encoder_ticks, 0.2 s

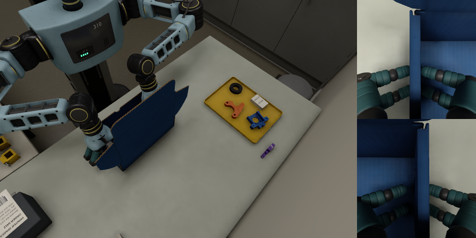R joints 100 57 -95 117 -103 81 -33, 500 -205 7, 38 -2 -93, 7 -100 5, 26, tips 19 -21 109, 19 21 109, -19 21 109, -19 -21 109. L joints 101 24 -95 106 -104 85 -3, 486 33 10, 40 3 -92, 6 -100 -1, 12, tips 19 14 107, 19 -14 108, -19 -14 108, -19 13 108. Torso joints 467. Base. Camera 830 -255 739, -34 38 -86, 68 73 6
3190,2694,965,3379,873,2966,1670,26,19,-21,109,19,21,109,-19,21,109,-19,-21,109,3203,2322,964,3260,867,3017,2011,12,19,14,107,19,-14,108,-19,-14,108,-19,13,108,467,0,0,2048

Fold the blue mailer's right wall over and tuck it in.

3176,2703,951,3394,832,2941,1687,27,19,-21,109,19,21,109,-19,22,109,-19,-22,108,3200,2322,961,3260,860,3012,2009,32,19,24,108,19,-26,109,-19,-25,109,-19,25,109,465,0,0,2048
